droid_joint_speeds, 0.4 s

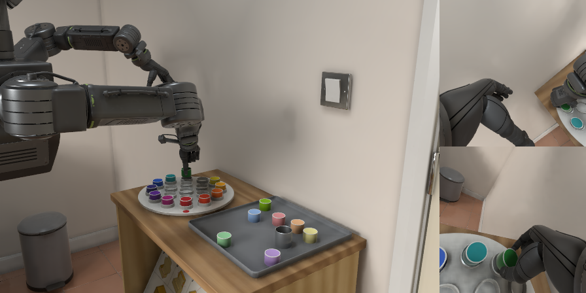R joints 87 1 -112 64 88 -32 13, 575 128 52, 0 0 -100, 57 82 0, 18, tips 13 17 104, 13 59 105, 5 38 53, -8 36 47, -18 35 43. L joints 129 54 -116 112 81 -67 60, 536 216 303, 0 0 -100, -100 0 0, 81, tips 13 10 103, 18 -89 104, 3 -90 105, -11 -90 102, -24 -88 86. Torso joints 743. Base. Camera -52 -960 481, 55 79 -27, 82 -58 -1

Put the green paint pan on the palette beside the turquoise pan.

[0.00, 0.01, 0.00, 0.01, -0.01, 0.00, 0.01, 0.96, 0.000, 0.000, 0.000, 0.000, 0.000, 0.000, 0.000, 0.000, 0.000, 0.000, 0.000, 0.000, 0.000, 0.000, 0.000, 0.00, 0.00, 0.00, 0.00, 0.00, 0.00, 0.00, 0.00, 0.000, 0.000, 0.000, 0.000, 0.000, 0.000, 0.000, 0.000, 0.000, 0.000, 0.000, 0.000, 0.000, 0.000, 0.000, 0.000, 0.000, 0.000, 0.000]
